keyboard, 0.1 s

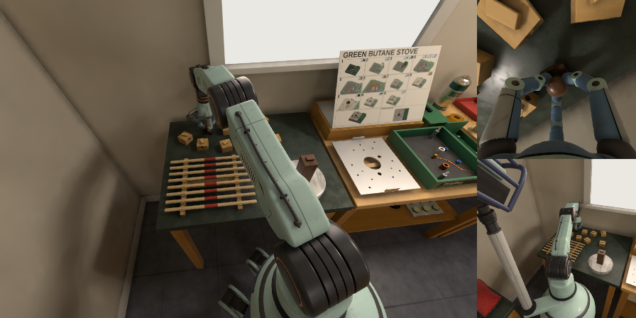R -142 652 719, -1 100 0, -37 0 93, 20, tips 0 -18 146, 16 9 146, -16 9 146. Base. Head -52 51. Camera 682, 0 78 63, 100 0 0

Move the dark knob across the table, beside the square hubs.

> z2 thumb 0 -3 1 index 4 2 1 middle -4 2 1
